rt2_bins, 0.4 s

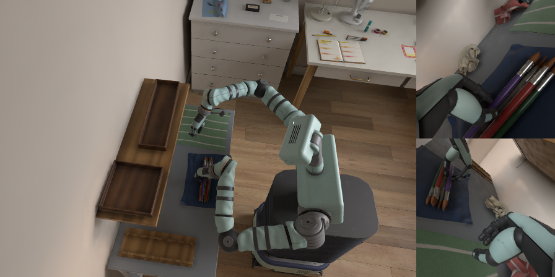R 631 -221 868, 4 5 -100, 59 81 7, 16, tips 13 25 104, 18 53 105, 4 54 106. L 571 -3 826, 0 0 -100, -100 7 0, 7, tips 14 -28 104, 18 -48 106, 3 -47 105. Base. Camera 523 629 2111, 3 -55 -83, -99 -12 4

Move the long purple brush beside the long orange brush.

0 128 128 128 128 128 128 204 128 128 128 128 128 128 128 128 128 128 128 126 128 128 131 255 128 128 128 128 128 128 128 128 128 128 128 128
